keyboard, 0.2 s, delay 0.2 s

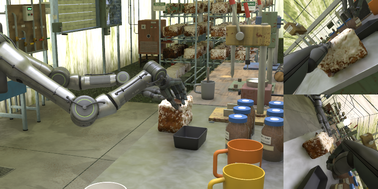R 147 467 1785, 43 89 12, 18 -22 96, 0, tips 18 47 146, 25 57 147, 5 67 148, -15 59 144, -33 62 130. L 83 561 2061, 43 90 -7, -86 44 26, 35, tips 65 -124 88, 31 -171 115, 5 -183 121, -21 -172 116, -47 -146 101. Camera 631, 0 23 97, 100 2 0

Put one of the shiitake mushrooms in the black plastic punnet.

R> d14 f26 s12 i3 e3 j3 L> x15
